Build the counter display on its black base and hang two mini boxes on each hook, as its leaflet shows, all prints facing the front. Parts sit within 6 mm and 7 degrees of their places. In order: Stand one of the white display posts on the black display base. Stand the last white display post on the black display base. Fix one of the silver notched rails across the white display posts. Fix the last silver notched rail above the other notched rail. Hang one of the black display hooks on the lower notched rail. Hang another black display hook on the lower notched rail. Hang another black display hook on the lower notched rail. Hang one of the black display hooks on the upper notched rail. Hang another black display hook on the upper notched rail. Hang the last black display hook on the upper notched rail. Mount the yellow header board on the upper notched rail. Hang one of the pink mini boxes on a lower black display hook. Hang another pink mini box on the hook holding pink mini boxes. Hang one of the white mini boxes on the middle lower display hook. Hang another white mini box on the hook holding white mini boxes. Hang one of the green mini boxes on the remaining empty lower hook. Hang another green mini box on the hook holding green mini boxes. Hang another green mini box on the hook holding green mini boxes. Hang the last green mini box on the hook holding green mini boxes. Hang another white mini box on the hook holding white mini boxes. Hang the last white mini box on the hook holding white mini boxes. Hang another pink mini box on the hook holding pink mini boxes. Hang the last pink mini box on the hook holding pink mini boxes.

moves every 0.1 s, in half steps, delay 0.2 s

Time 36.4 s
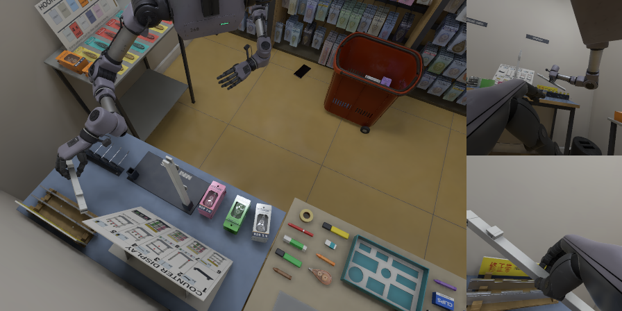C561 R359725351478580444424450459014t516532624i522561625m505560625r488560621l469559609e362719463 L487756495412546491517550585096t515512623i526395624m505394625r484394622l460398603e528710590

R542460515466514497500l498499500
R544460515466512495500l498498500
R544460517466510495500r500496499l498499500
R544460519466512497500l497498500
R546460519466512497500l498498499
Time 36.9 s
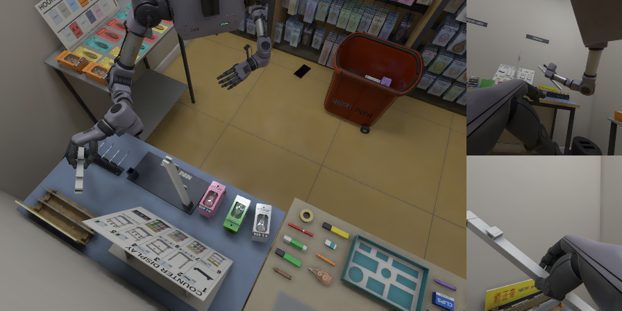C561 R370713354472559424418445487014t516532624i522561625m505560625r488560621l469559609e375731464 L487756495412546491517550585096t515512623i526395624m505394625r484394622l460398603e528710590

R550462521466510495500m500491496l497498499
R548462521466510493500l497499500
R548464523464512493500i498479491l497500500
R550466523466512495500l497500500
R552468525466510495500l497499500
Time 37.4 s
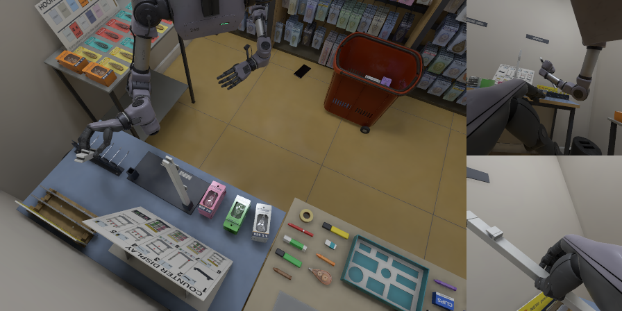C561 R383701360466534413415449513014t515532624i522561625m505560625r488560621l469560609e395740463 L487756496412546491517550585096t515512623i526395624m505394625r484394622l460398603e528710590

R550470523466510493500l497499500
R548476523464510493500l497499500
R548480523464510493500l497499500
R544490521466510491500l497499500
R542500519468512491500l497499500
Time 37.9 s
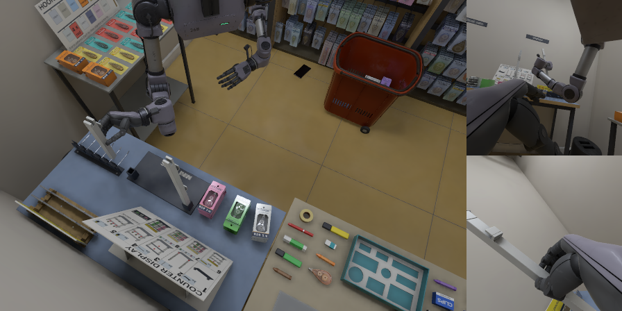C561 R397692367457507410415463537014t515532624i522561625m505561625r488560621l469560609e416744463 L487756495412546491517550585096t515512623i526395624m505394625r484394622l460398603e528710590

R532514513470510491500l497499500
R522524508474508492500l497499500
R510530504484504494500l497499500
R504528502492502496500l496499500
R500530500l496499500
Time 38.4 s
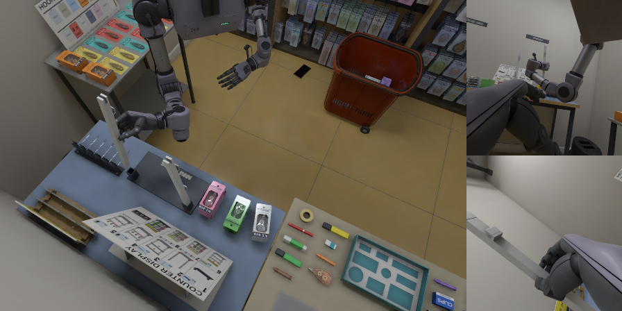C561 R406694371449487415417483553014t515532624i522561625m505561625r488560621l469560609e429744464 L487756495412546491517550585096t515512623i526395624m505394625r484394622l460398603e528710590

R500530498l496499500
R500522498r500495498l496499500
R498510500l496499500
Rl496499500
hold
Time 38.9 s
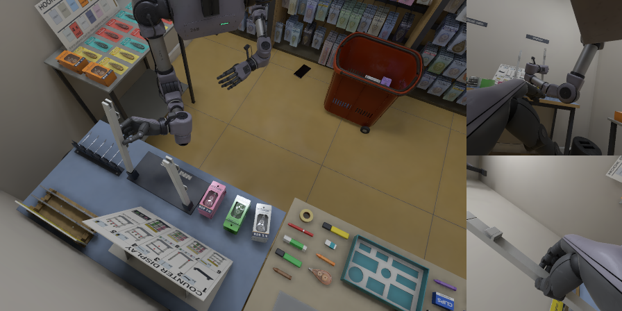C561 R406701371448485416417485554014t515532624i522561625m505561625r488560621l469561609e429745466 L487756496412546491517550585096t515512623i526395624m505394625r484394622l460398603e528710590

hold
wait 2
R500500500500502502500
R502502500498504506500
R502504500498504508500
R500506500
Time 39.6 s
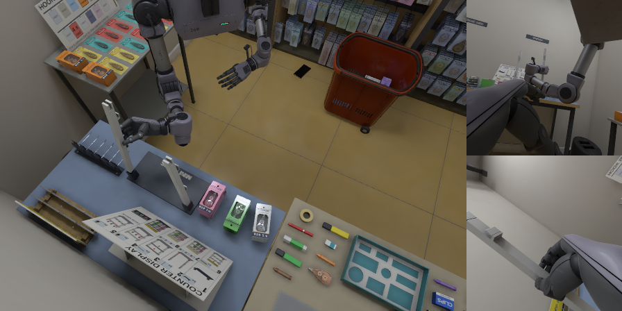C561 R406702372448485416418484554014t515532624i522561625m505561625r488560621l469561609e429745467 L487756495412546491517550585096t515512623i526395624m505394625r484394622l460398603e528710590

R498510500
R500510500
R504508500
R508504502
R510500502
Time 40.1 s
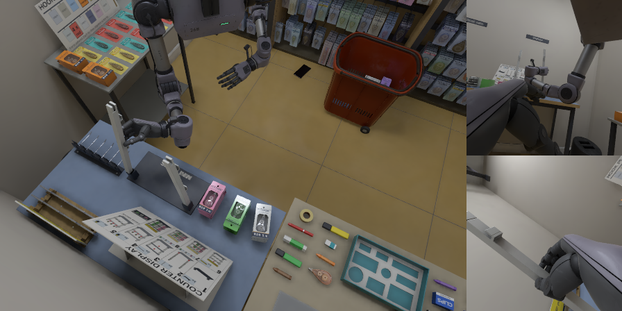C561 R406704372447483417419482556014t515532624i522561625m505561625r488560621l469561609e427745467 L487756495412546491517550585096t515512623i526395624m505394625r484394622l460398603e528710590

R510500502
R506500502500500498500
R498500500500500496500
R492498498502500494500
R490498496502500494500t505534484m500491497l500499500
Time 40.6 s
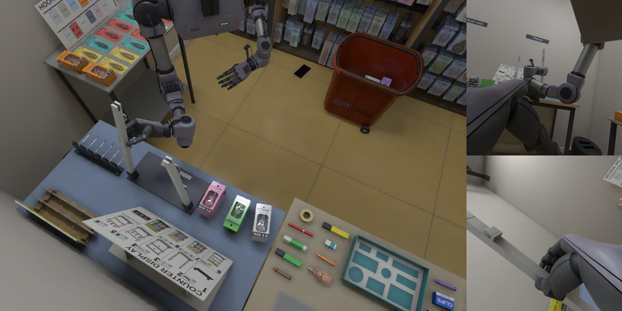C561 R408705372447483417419482556014t515532624i522561625m505561625r488560621l469561609e430745468 L487756495412546491517550585096t515512623i526395624m505394625r484394622l460398603e528710590

R490500496502500494500
R490500496502500494500
R490500496502500494500
R490500496502500494500
R490500496502500494500
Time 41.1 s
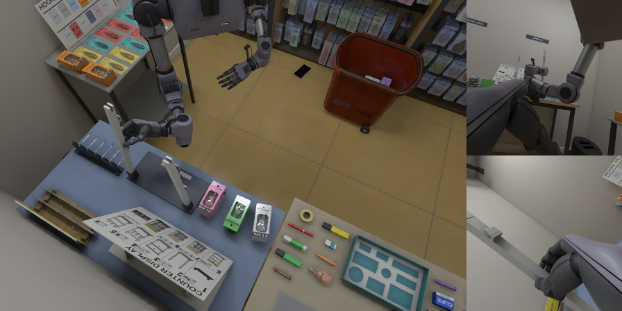C561 R406705371446487417418486555014t515532624i522561625m505561625r488560621l469561609e429745467 L487756495412546491517550585096t515512623i526395624m505394625r484394622l460398603e528710590

R490500498500500494500
R490500498500500494500
R490500496502500494500
R488500496502500494500
R488498496502500496500
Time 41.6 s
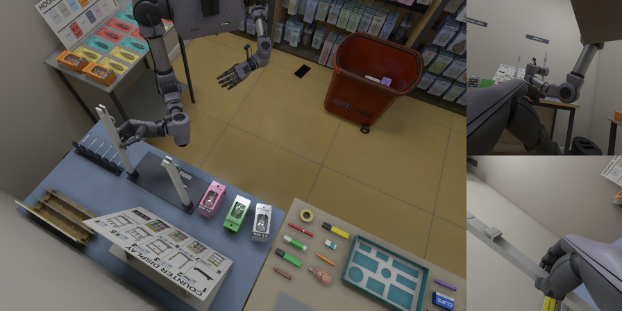C561 R403705371446491417417490555014t515532624i522561625m505561625r488560621l469561609e428745466 L487756496412546491517550585096t515512623i526395624m505394625r484394622l460398603e528710590

R490500496502500496500
R490500496500500494500
R490500498500500494500
R490500498502500496500
R492504498502500496500
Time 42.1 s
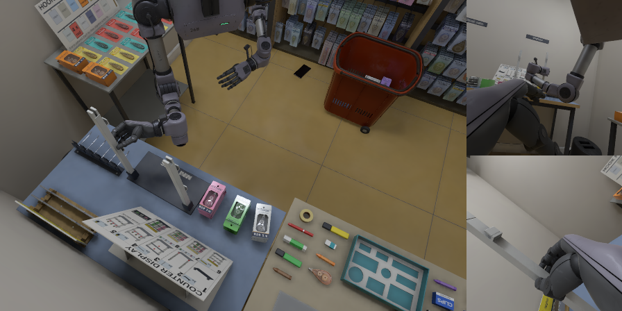C561 R400706370445495416417493555014t515532624i522561625m505561625r488560621l469561609e426744464 L487756495412546491517550585096t515512623i526395624m505394625r484394622l460398603e528710590

R494508498
R496510498500500498500
R498510498
R498510500
R500510500
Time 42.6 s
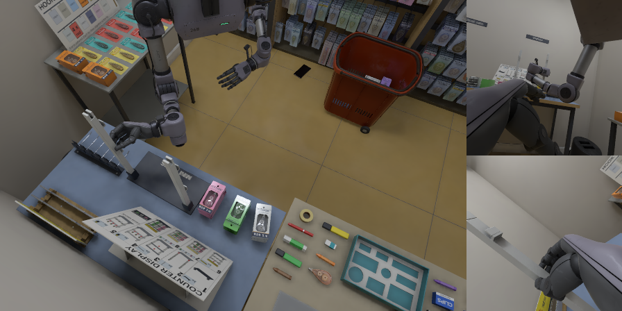C561 R398708369445497416416495555014t515532624i522561625m505561625r488560621l469561609e425744464 L487756495412546491517550585096t515512623i526395624m505394625r484394622l460398603e528710590

R500510500
R500510500
R500512500
R500512498
R500510498
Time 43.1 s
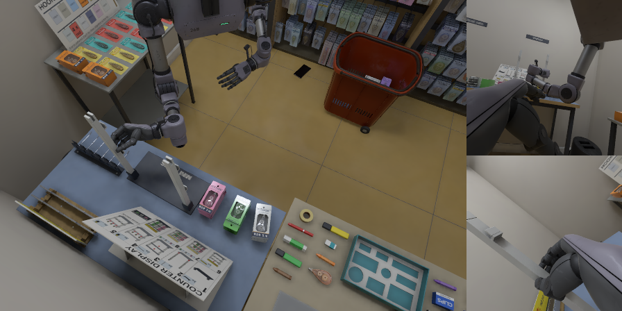C561 R398711369445497416416495555014t515532624i522561625m505561625r488560621l469561609e425745465 L487756495412546491517550585096t515512623i526395624m505394625r484394622l460398603e528710590

R498510500
R498510500
R500510500
R500510500r500496499l500499500
R500510500
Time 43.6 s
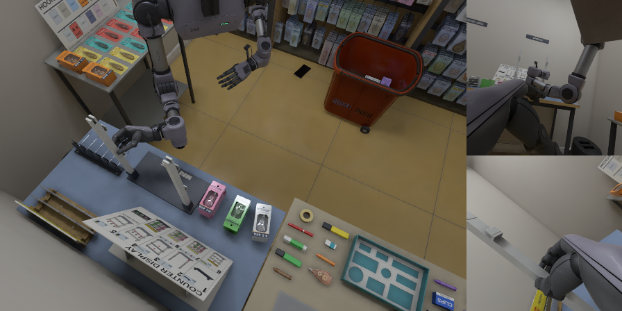C561 R398714369445497416416495555014t515532624i522561625m505561625r488560621l469561609e424745466 L487756495412546491517550585096t515512623i526395624m505394625r484394622l460398603e528710590

R500508498
hold
hold
hold
R500500500
hold
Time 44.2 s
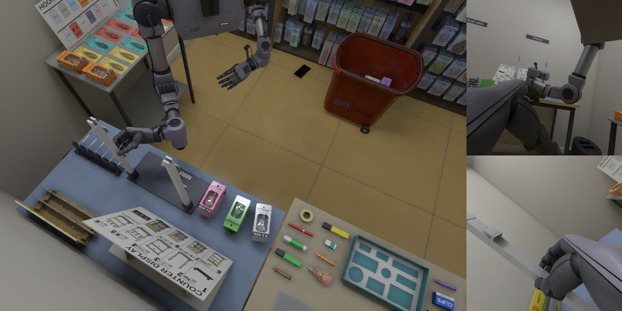C561 R398716369445497416417495555014t516532624i522561625m505561625r488560622l469560609e424745467 L487756495412546491517550585096t515512623i526395624m505394625r484394622l460398603e528710590

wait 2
Rt503529488i499481493m500492497l500499500
Rt501513497i499492498m500497499r500498500
Rt500499500i500501500m500501500r500501500l500501500
hold
Rt500500499m500501500l500502500
Ri500501500m500501500r500501500
Rt500499500i500502500m500502500r500503500l499503500
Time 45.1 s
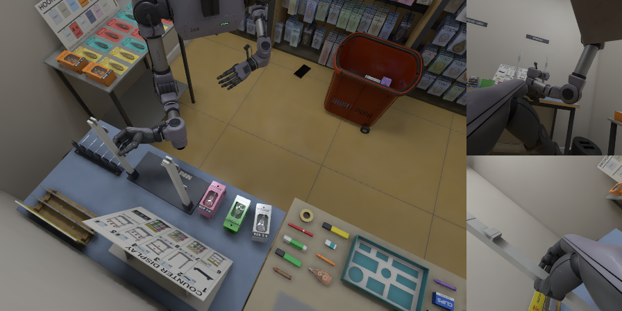C561 R398716369445497416416495555018t516529624i522562625m505562626r488561622l469561609e424745467 L487756495412546491517550585096t515512623i526395624m505394625r484394622l460398603e528710590

Rt500495500i501506500m500506500r499507500l499507500
Rt500491500i501509500m500509500r499510500l498509500
Rt500493500l498508500
Rt499497500i500503500
hold
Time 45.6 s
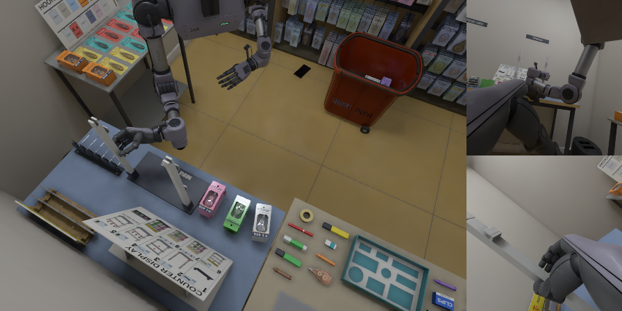C561 R398716369445497416416495555029t516525624i522568625m505568626r487568622l468568609e424745467 L487756495412546491517550585096t515512623i526395624m505394625r484394622l460398603e528710590

R500500502
R508500516
R519502534i500499500m500498500r500499500l500499500
R523502540t500504501i500496500m500495500r500495500l501496500
R517502534502500502500t500508501i499492500m500494500r501492500l502492500
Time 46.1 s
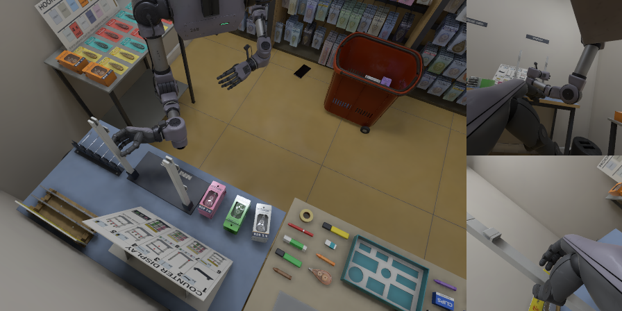C561 R398716370445497416416495555035t515521624i523572625m505572626r487572622l467573609e425745468 L487756495412546491517550585096t515512623i526395624m505394625r484394622l460398603e528710590

R509502528506496506500t500510500i500495500m500494499r500495500l501495500
R501504528512494508500t500505500i500495500m500494500r500495500l501495500
R489512530518490510500i500499500m500499500r500496500l501497500
R473520533524486514500t501512496i499493498m500497499
R458524525528484515500t500502500i500498500m500498500
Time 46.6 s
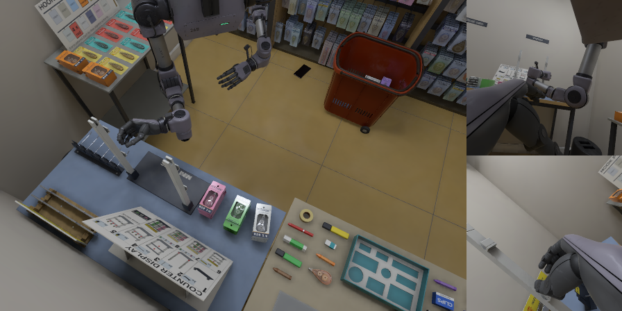C561 R402716379447500415415489552019t515530625i522565625m505564625r488565622l468566609e428747478 L487756495412546491517550585096t515512623i526395624m505394625r484394622l460398603e528710590

R446528515530482513500t501509497i500495499m500496499
R440528499530482513500t500495502i500503501m500500501
R438530485530482513500i500501500
R437530471530480511500i500502501
R435528463530482511500t500498500
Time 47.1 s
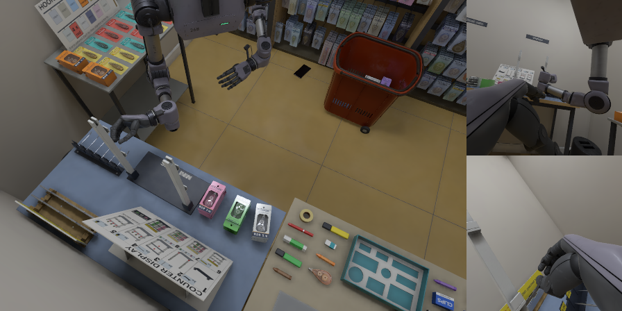C561 R391724384460517410411467533008t515537623i522560625m505560625r488562622l469563609e408746492 L487756496412546491517550585096t515512623i526395624m505394625r484394622l460398603e528710590

R435528457530482511500
R437526453530482509500
R437524451532482509500
R437522449532482511500
R441520447532484511500
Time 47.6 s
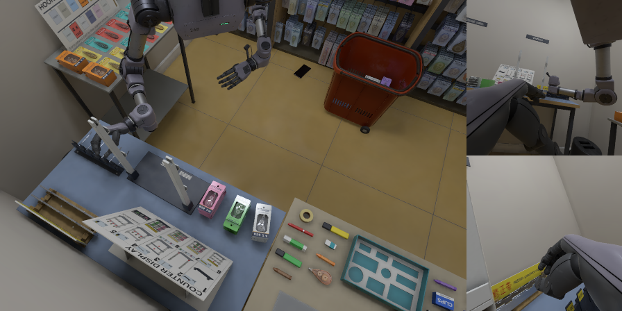C561 R374733374474539412412452505015t515532624i522562626m505562626r488562622l469563609e379736489 L487756495412546491517550585096t515512623i526395624m505394625r484394622l460398603e528710590

R443518447534484509500
R447514447534484509500
R449512447532484509500
R455508447532484509500
R463504447532484509500
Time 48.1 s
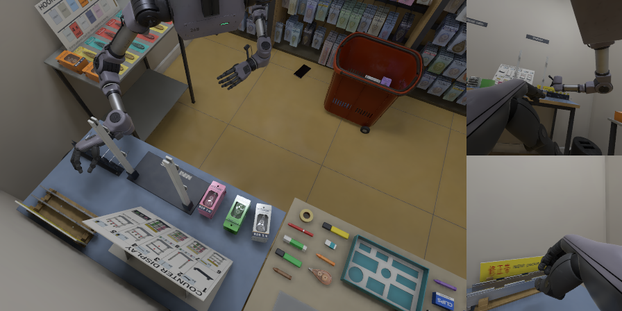C561 R359739360483563424419447475015t515532624i522562626m505562626r488562622l469563609e360721480 L487756495412546491517550585096t515512623i526395624m505394625r484394622l460398603e528710590

R469502447532484509500
R473500447530482509500
R477502450530482511500
R479504454530482511500
R483510456530482509500
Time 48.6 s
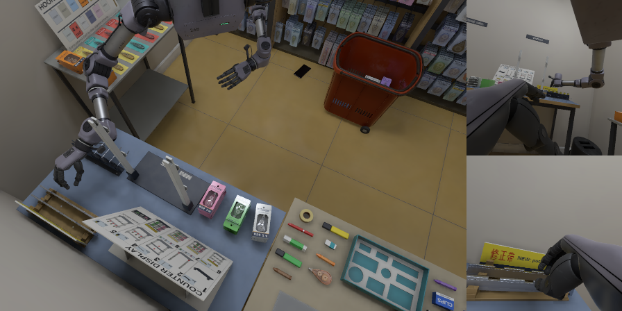C561 R349741346487581443431452446015t515532624i522562626m505562626r488562622l469563609e357715468 L487756495412546491517550585096t515512623i526395624m505394625r484394622l460398603e528709590

R485514460530480509500
R489522470528480509500
R492526478526482508500
R498526486520486506500
R500518492512492504500
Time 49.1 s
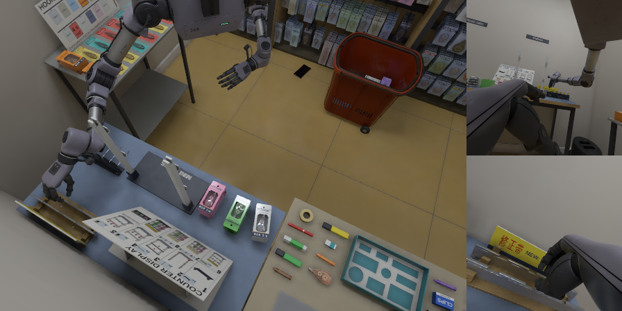C561 R344745336487593466447465423015t515532624i522562626m505562626r488562622l469563609e364717454 L487756495412546491517550585096t515512623i526395624m505394625r484394622l460398603e528709590

R500512498506496502500
R500506500
R500502500502498500500
hold
R498500500
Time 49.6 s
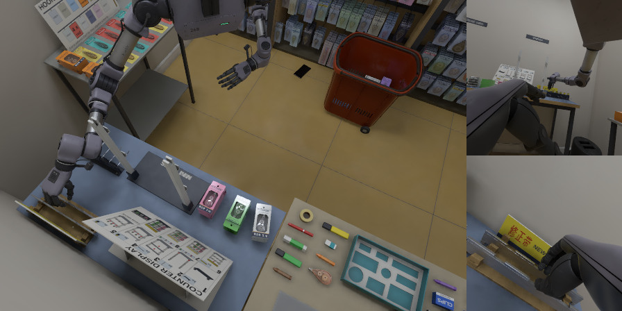C561 R344750335487596475454472416015t515532624i522562626m505562626r488562622l469563609e368718449 L487756495412546491517550585096t515512623i526395624m505394625r484394622l460398603e528710590

hold
hold
hold
R502514500500500502500
R502530502498500502500
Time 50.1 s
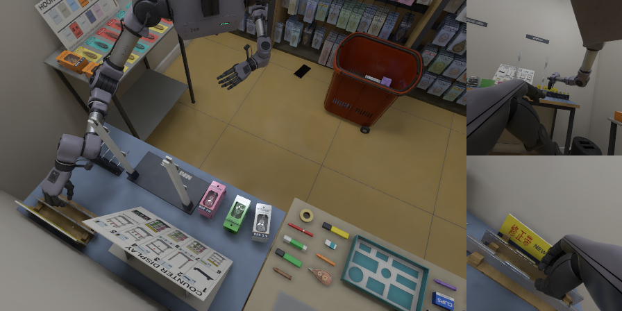C561 R343750335487596476454473415015t515532624i522562626m505562626r488562622l469563609e368717449 L487756495412546491517550585096t515512623i526395624m505394625r484394622l460398603e528710590

R502538502
R500538502
R500530500
R500522498
R500514500
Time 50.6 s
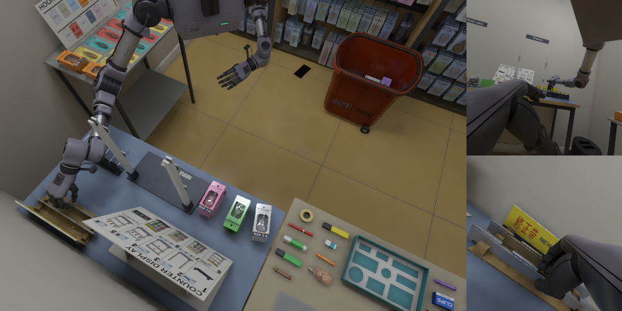C561 R344758335486596475455472415015t515532624i522562626m505562626r488562622l469563609e371720449 L487756495412546491517550585096t515512623i526395624m505394625r484394622l460398603e528710590

hold
hold
Rt500501501i500497500m500497500r500498500l500498500
Rt500504501i499494500m500494500r500495500l501495500
Rt500505500
Rt500507499i499494499m500494499r500495500l501495500
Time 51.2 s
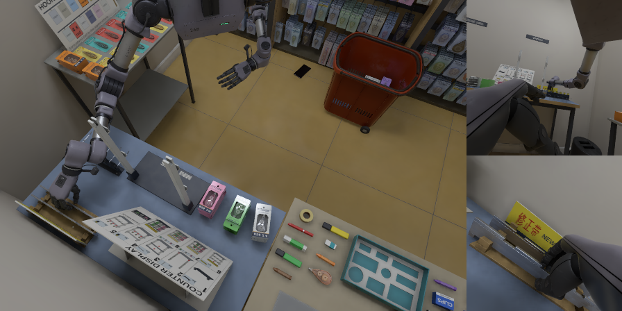C561 R344760335486596475455472415014t515532624i522561626m505561626r488561622l469563609e372721449 L487756495412546491517550585096t515512623i526395624m505394625r484394622l460398603e528710590

Rt500506499i499493499m500493499r500495500l500500499
Rt500502500i500499500m500499500r501494500l500499500
Rt501514495i499493497m500496498r500497499l500499500
Rt504529486i499486493m500493495r500495498l500499500
Rt505537479i498480490m500489494r501492497l500498499
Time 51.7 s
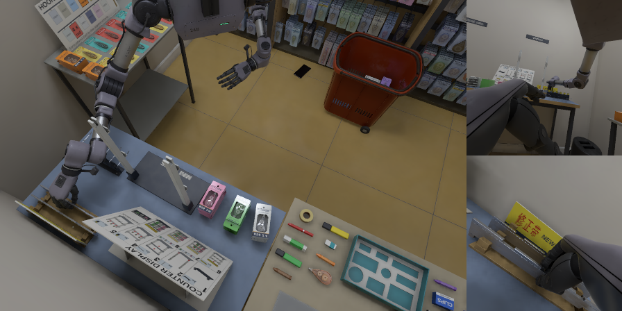C561 R343760335486596475455471415004t515537625i521555626m505555626r489555623l470558609e372721449 L487756495412546491517550585096t515512623i526395624m505394625r484394622l460398603e528710590

Rm500489494r501493497l500497499
Rt506535481i498479490m500488494r501492496l500498500
R500500500500502500500l500499500
Rl500498500
hold
hold
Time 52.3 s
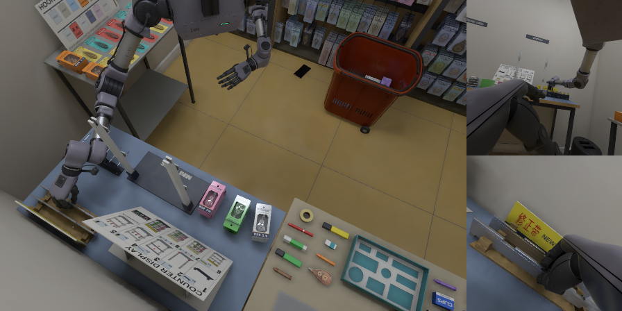C561 R344760335486596475455472415000t515540624i521554625m505555625r489555622l470558609e372721449 L487756495412546491517550585096t515512623i526395624m505394625r484394622l460398603e528710590

R500496500504498498500
R498494500508496496500l500497499
R498492498510494494500
R500490498510494494500
R500484498508496496500r500494497l499500500
R500476500504498498500
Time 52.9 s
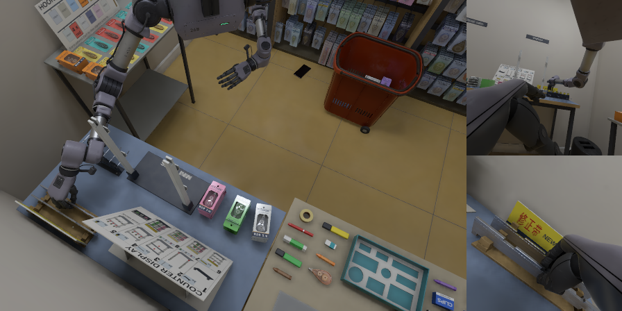C561 R343760335489597480457477413000t515540624i521554625m505554625r489554622l470556609e371720447 L487756495412546491517550585096t515512623i526395624m505394625r484394622l460398603e528710590

R500466500
R500462500
R500472498r500497499
hold
hold
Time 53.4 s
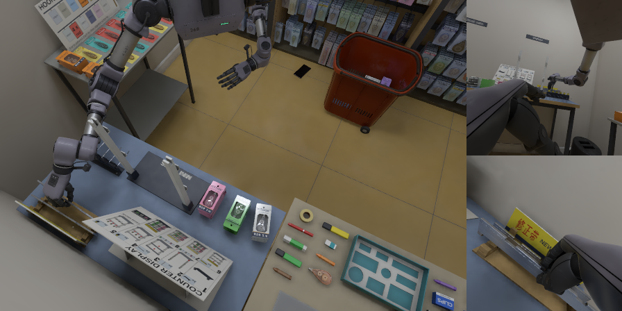C561 R344753335492598483458481411000t515540624i521555625m505554625r489553621l470556609e369716446 L487756496412546491517550585096t515512623i526395624m505394625r484394622l460398603e528710590

hold
R502480496502500500500
R506454492502498498500
R508430488502498498500
R510412488502498498500
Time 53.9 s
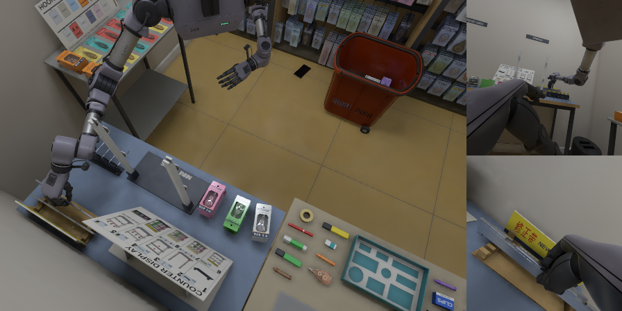C561 R344750335492598484458482411000t515540624i521555625m505554625r489553621l470556609e368715445 L487756496412546491517550585096t515512623i526395624m505394625r484394622l460398603e528710590

R514400490504498496500
R518392492504498496500
R520392494502496498500
R522396498500496498500
R524394504
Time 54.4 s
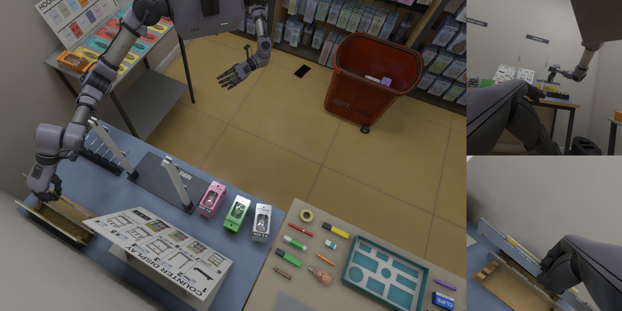C561 R347726332495599486459485410000t515540624i521555625m505554625r489553621l470556609e366707439 L487756495412546491517550585096t515512623i526395624m505394625r484394622l460398603e528710590

R530398505500498498500
R538402507498498500500
R548404511496500502500
R560412515494500504500
R566420517492502506500
